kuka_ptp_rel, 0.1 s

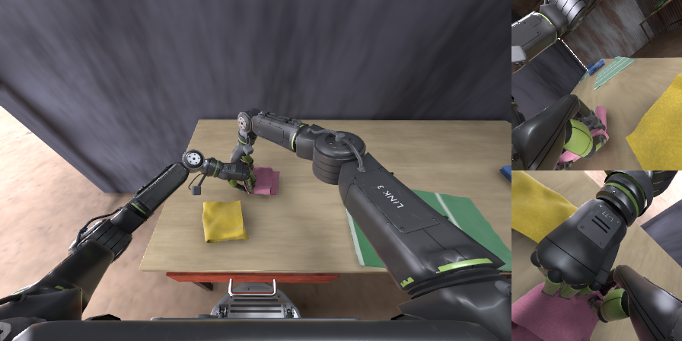R joints 83 -6 -100 37 102 -71 -49, 564 28 833, 1 -43 -90, 0 90 -43, 3, tips 19 41 123, 19 62 126, 5 57 126, -12 51 122, -28 53 109. L joints 40 29 -46 85 101 -62 -65, 469 22 835, 1 -44 -90, 0 90 -44, 4, tips 15 -29 124, 22 -47 125, 3 -49 126, -13 -48 122, -27 -49 110. Torso joints 391. Base. Head 0 49. Camera 102 1 1357, 66 0 -75, 0 -100 0

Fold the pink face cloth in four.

R: PTP_REL {A1 0.02, A2 0.00, A3 -0.07, A4 0.02, A5 0.07, A6 0.03, A7 0.01}
R: GRIP(0.0)
R: SET_thumb({thumb_x -2.6, thumb_y -18.0, thumb_z 8.0})
R: SET_index({index_x 0.2, index_y 13.0, index_z 4.1})
R: SET_middle({middle_x -1.0, middle_y 10.1, middle_z 2.1})
R: SET_ring({ring_x -1.0, ring_y 8.0, ring_z 0.0})
R: SET_little({little_x -1.0, little_y 4.0, little_z 0.0})
L: GRIP(0.0)
L: SET_thumb({thumb_x -2.0, thumb_y 14.0, thumb_z 7.0})
L: SET_index({index_x 1.0, index_y -17.0, index_z 6.0})
L: SET_middle({middle_x 0.0, middle_y -13.0, middle_z 3.0})
L: SET_ring({ring_x 0.0, ring_y -8.0, ring_z 0.0})
L: SET_little({little_x -1.0, little_y -7.0, little_z 1.0})
